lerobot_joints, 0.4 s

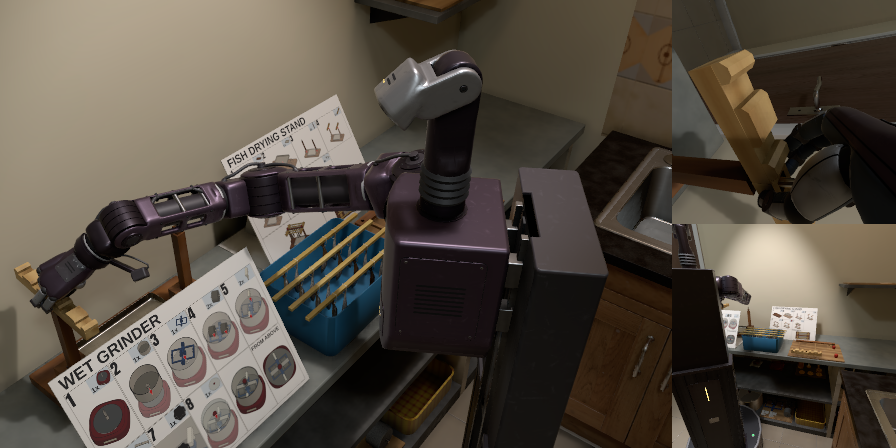R joints 69 21 -65 73 42 -53 -18, 686 -44 253, 52 -28 -81, 52 85 4, 22, tips 14 22 104, 20 56 105, 5 56 105, -8 36 47, -18 35 42. Torso joints 755. Base. Camera 109 778 1079, 9 -80 -60, -99 -12 1
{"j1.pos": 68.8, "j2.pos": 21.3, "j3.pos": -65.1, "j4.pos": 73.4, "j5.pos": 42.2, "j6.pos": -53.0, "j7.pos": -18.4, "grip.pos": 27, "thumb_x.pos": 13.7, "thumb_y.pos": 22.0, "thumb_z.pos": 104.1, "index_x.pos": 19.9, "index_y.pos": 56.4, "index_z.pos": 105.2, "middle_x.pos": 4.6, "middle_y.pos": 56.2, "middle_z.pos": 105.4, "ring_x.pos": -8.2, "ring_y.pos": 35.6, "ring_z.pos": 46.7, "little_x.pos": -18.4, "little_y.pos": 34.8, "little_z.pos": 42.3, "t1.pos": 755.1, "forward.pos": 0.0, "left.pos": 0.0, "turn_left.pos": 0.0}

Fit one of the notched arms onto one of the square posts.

{"j1.pos": 68.0, "j2.pos": 20.7, "j3.pos": -65.4, "j4.pos": 72.4, "j5.pos": 40.9, "j6.pos": -52.4, "j7.pos": -17.9, "grip.pos": 34, "thumb_x.pos": 14.1, "thumb_y.pos": 18.3, "thumb_z.pos": 104.2, "index_x.pos": 20.3, "index_y.pos": 60.3, "index_z.pos": 105.3, "middle_x.pos": 4.7, "middle_y.pos": 59.6, "middle_z.pos": 105.4, "ring_x.pos": -8.2, "ring_y.pos": 35.3, "ring_z.pos": 46.9, "little_x.pos": -18.1, "little_y.pos": 34.8, "little_z.pos": 42.3, "t1.pos": 755.1, "forward.pos": 0.2, "left.pos": 0.2, "turn_left.pos": 0.0}
